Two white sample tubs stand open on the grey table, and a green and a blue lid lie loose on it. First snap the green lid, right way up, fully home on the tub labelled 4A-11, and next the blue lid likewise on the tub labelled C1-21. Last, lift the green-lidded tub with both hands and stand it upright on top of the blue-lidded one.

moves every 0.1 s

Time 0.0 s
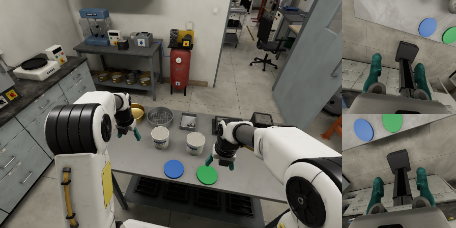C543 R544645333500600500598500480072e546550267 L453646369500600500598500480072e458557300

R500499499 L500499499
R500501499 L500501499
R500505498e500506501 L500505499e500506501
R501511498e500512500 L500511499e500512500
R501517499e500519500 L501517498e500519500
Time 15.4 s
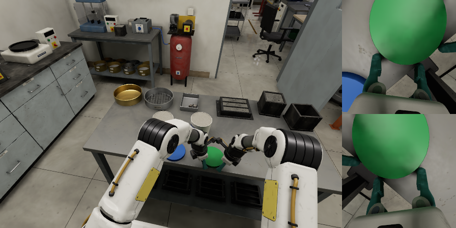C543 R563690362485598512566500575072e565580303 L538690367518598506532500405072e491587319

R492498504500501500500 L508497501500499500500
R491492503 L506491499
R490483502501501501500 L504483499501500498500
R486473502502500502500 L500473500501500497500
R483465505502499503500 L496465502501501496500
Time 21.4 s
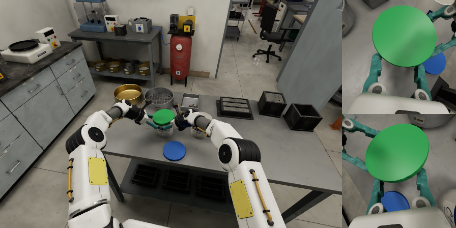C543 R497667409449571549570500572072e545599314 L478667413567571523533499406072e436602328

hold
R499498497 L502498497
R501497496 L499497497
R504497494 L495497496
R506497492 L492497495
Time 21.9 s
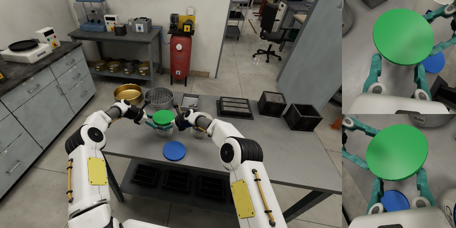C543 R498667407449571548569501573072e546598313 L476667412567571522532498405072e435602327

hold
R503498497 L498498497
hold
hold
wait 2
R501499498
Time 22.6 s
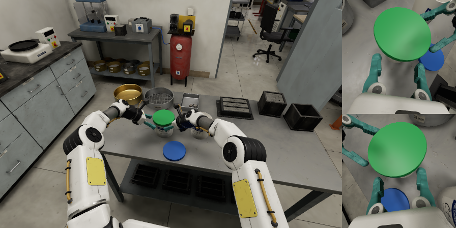C543 R499666407449571548569501573072e547597313 L475666412567571521532498405072e434601327

R502499498 L502498498
hold
hold
hold
R502497500 L501497500501501500500
R503494501501499500500 L501495502
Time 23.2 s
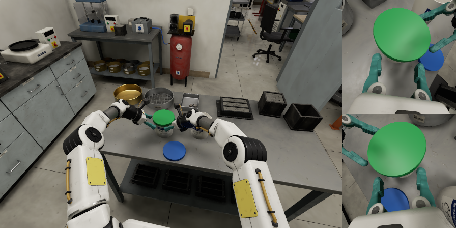C543 R499666407449571548569501573072e547597313 L475666412567571521531499405072e435601327

R502494503501498499500 L503494503501501500500
R500495505 L505495503501501500500e502508502
R495497504 L508497502
R493498503 L510499500
R493498501501501501500 L510499498500499500500
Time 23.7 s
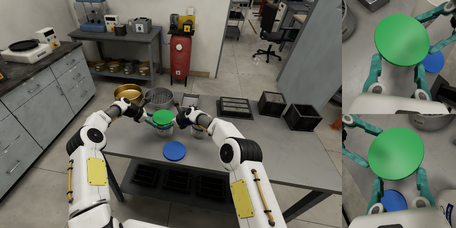C543 R499665409449572547567500574072e545599314 L477665414567571522531500405072e435603327

R493499500501502501500 L510499496500499499500
R492500500 L511500496
R492502500 L511502496500500500500
R491504500 L511505496
R492506500500501502500 L511507496
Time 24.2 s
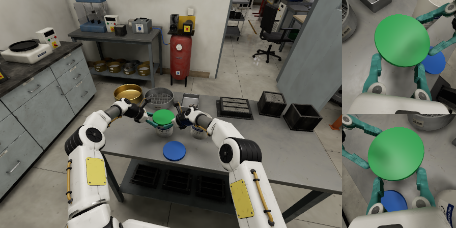C543 R499665410449571548568499573072e545599314 L477665414566571524533501406072e435602328

R492507500 L511508496
R492507501 L511508496
R492507501
hold
R492507501
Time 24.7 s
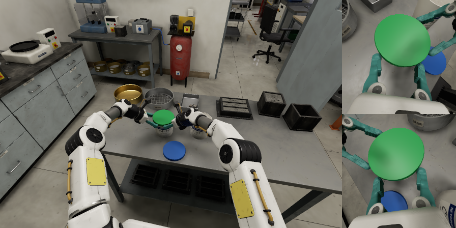C542 R498666411448570549568499573072e545600316 L477665415566570525534502406072e435603329

hold
hold
R492502501 L511502497
R492498501 L511498497
hold
hold
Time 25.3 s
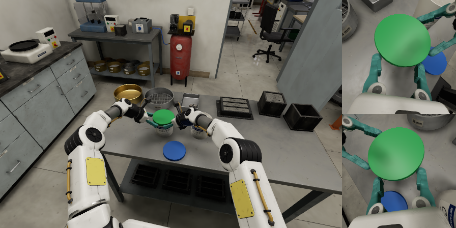C543 R499665410449571549569500573072e545599314 L477665414566571525534502406072e435602327

R492497498
hold
hold
R494497498 L509497494
R497497497 L506497495
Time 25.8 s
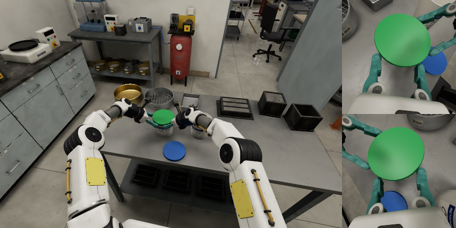C543 R498665409449571548569500573072e545599313 L477665414566571525534501406072e435601326

R502496494 L500495494
R507492491500500500500 L495492493499502499500
R512483486499500498500 L492484489499502501500
R514477481497499497500 L494477484498501504500
R514476474494499494500 L502475476497501509500
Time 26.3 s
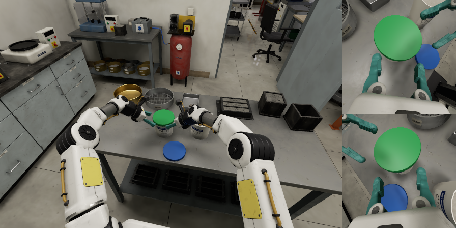C543 R503659404450573546568500573072e549590311 L474659410564574522532500405072e433596324

R516480467492498490500 L509479469496501512500
R519487460489498487500 L514488460495502516500
R521496456487498486500 L515496456494502518500
R521504456487498486500 L516503456494501518500
R520511457487497486500 L516510458494501518500
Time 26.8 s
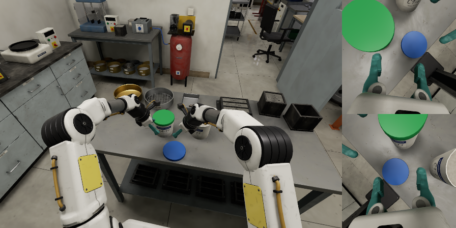C543 R510655387465588532566499575072e546574302 L480655393545588515530501405072e439575316

R518523462489497487500 L513523463494501516500
R515534468490498489500 L510534469495501513500
R512543474492499491500 L508543474496501511500
R510543479494499493500 L507543479497501509500
R507535484496499495500 L506534484498501506500
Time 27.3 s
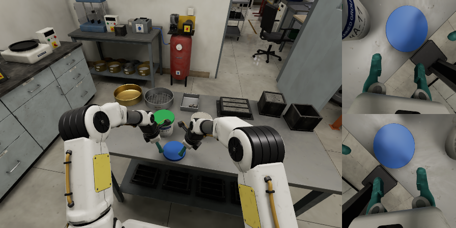C543 R517674371480597516564500577072e543574302 L485674378524597507529500404072e449573317

R505522489497500496500 L504521489499500504500
R503511493 L502510493
hold
hold
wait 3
L500499500
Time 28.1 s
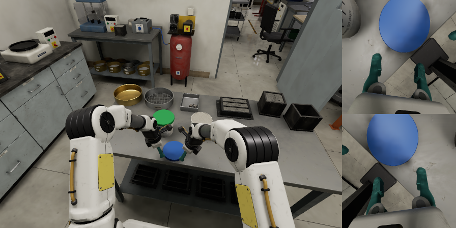C543 R518678369483597514564500577072e541577303 L486678376522597507529500404072e451574319

hold
hold
hold
R499506500500499500500e495506504 L501507499500501501500
R498515500499499499500 L502515499500501502500
R497524501499499498500 L504524500499501502500
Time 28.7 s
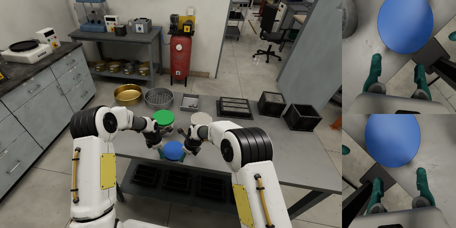C543 R517683370483598513563500578072e540579305 L486683376521598506528500404072e452576321

R497527502499499498500 L505527501499502502500
R496522503499499499500 L506521502500501502500
R495513504 L507512502
R493504505 L509504502
R492500505 L510500501
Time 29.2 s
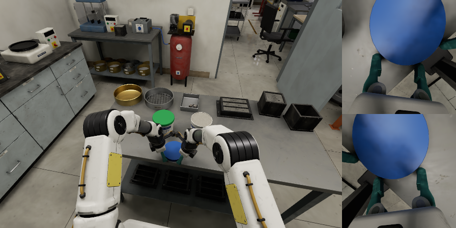C543 R515690372485598512562500578072e537587309 L489691377519598505527500404072e455583325

R493497504 L509497501500499500500
R495493502500501500500 L508493499
R496484501501501501500 L510484499500499499500
R498474503502501502500 L512474501501499498500
R502465506503500504500 L516465503501500496500
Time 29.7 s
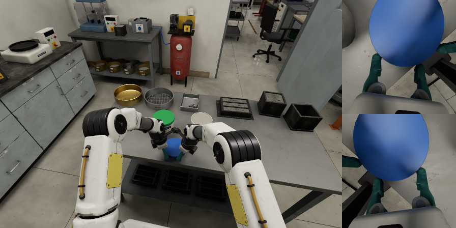C543 R516684374485598513563499577072e537585307 L491684379519598506529501404072e457580323

R505460508503500505500 L519460506501500494500
R507457509503500505500 L521458507501500494500
R508456510503500505500 L521457508501500494500
R508456510503500505500 L522457508501500494500
R508458510504500506500 L522458508502500493500
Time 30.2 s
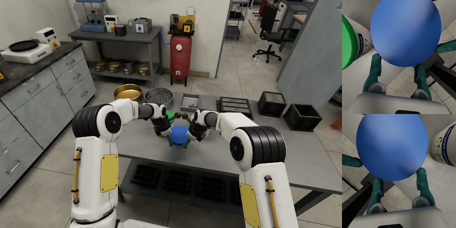C543 R522664379479596518564499577072e544575302 L498663384527596509529500404072e455573319

R511464512505500507500 L525464510502501492500
R515472515505499508500 L529473513502501491500
R521483520506499509500 L535484518503500489500
R525493523508499511500 L540494521504500488500
R528500525509499512500 L543499523504500486500
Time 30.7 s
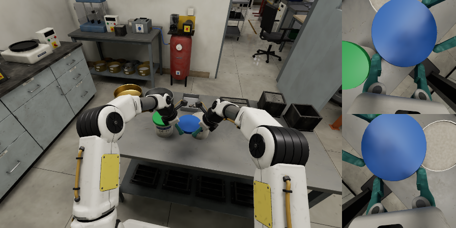C543 R534654388466590528564500577072e554574302 L511655393542590513530500405072e456575320

R529501526509499512500 L544501523505501486500
R527502525509499511500 L543501522505501486500
R525501523509499510500 L540501520504500487500
R518501517507499508500 L532500515503500489500
R509501511505499506500 L523499509503501492500
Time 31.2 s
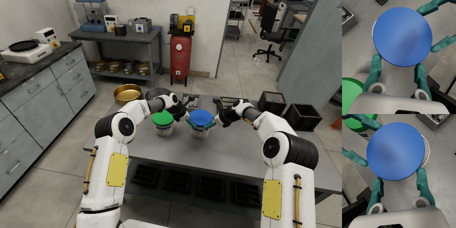C543 R549655399453579538563500577072e567585305 L526656403558579518530500405072e460589328

R501500505 L515498503
hold
hold
hold
R492506503504498500500 L506506501503501498500
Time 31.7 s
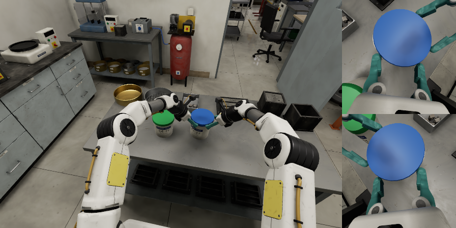C543 R550655400452578540564499577072e569587306 L528656405560578520530501405072e461591329

R492512508508498499500 L505512506507501497500
R492516509508498498500 L505516507508501496500
R492514507506499497500 L506515505506501496500
R493511505 L507511503
R493507504502498499500 L507507502501501497500
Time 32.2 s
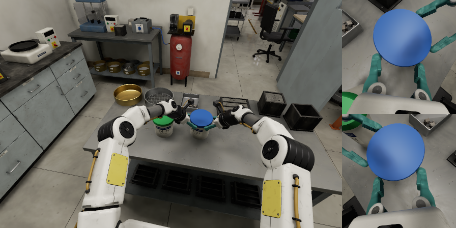C543 R550662405455576547564490576072e570591307 L528663409563573527530508405072e459596330

R494504503499498499500 L507504501499501497500
R494501503497499499500 L507502501497501498500
R494501502493499500500 L507501500494501499500
R494501501491499501500 L507500499491501499500
R494501500492499501500 L507500498492501500500
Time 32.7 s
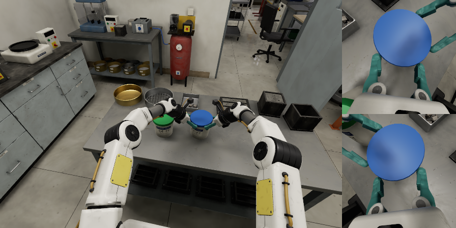C543 R551663406456580541564496577072e566595310 L529664410564574520530499405072e462601332

R495502499496499502500 L508500497
R494503498499498503500 L507500496499501502500
R494504498500498504500 L507500496500501503500
R494507498500499505500 L507502497501501504500
R494510498500499505500 L507504497501501504500
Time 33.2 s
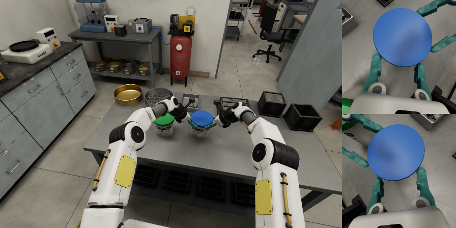C543 R552664406453579540564499577072e567598311 L529665411560578519531499405072e465602332

R493510498 L506505497
R492507498 L506504496
R492507498 L505506496
R492508498499498501500 L506507496
hold
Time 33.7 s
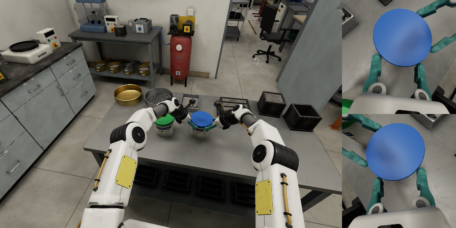C543 R552666407451577541564500577072e568601312 L529666411559578520531501405072e466603333

L506506497
hold
hold
hold
R493501498 L506501497
R493498498 L506497497
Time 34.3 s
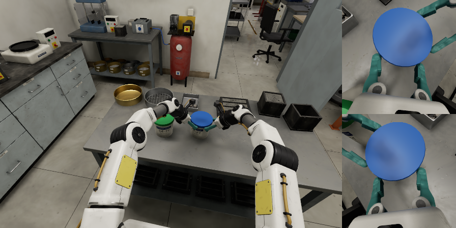C543 R552666407452578541564500577072e568601311 L529666411559578520531501405072e466603333

hold
R493498498 L506497496
hold
hold
L505497496
R492497497
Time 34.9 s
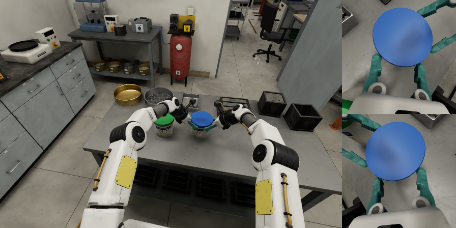C543 R551666406452578540564501577072e568600310 L529666410558579519531500405072e466602331

L505496496
hold
hold
R495497497 L504497496
R498497497 L502496496
R503494494 L497494496
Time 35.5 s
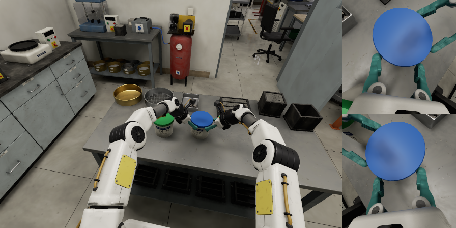C543 R552666405451578539564501577072e568600310 L529665410559579519531500405072e465602331

R507489492 L491489495
R508478491 L488479495
R504470492 L487470496
R492467495 L483468497
R479472498501500501500 L474473498500500499500
